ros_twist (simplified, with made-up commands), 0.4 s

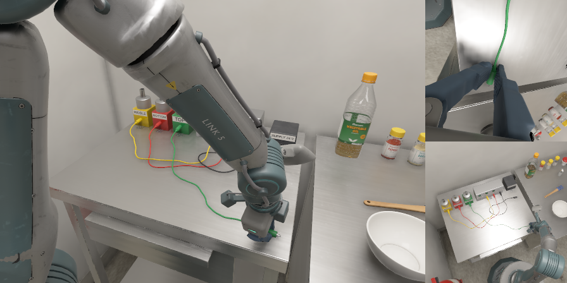R 278 -363 12, 33 -19 -92, 82 -43 38, 11. Base. Camera -136 -248 481, 86 2 -50, 2 -100 0

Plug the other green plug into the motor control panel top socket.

twist: {linear: {x: 0.037, y: 0.021, z: 0.043}, angular: {x: 0.00, y: 0.00, z: 0.04}}
gripper: {position: 0.000}
cmd_vel: {linear: {x: 0.000, y: 0.000}, angular: {z: 0.000}}
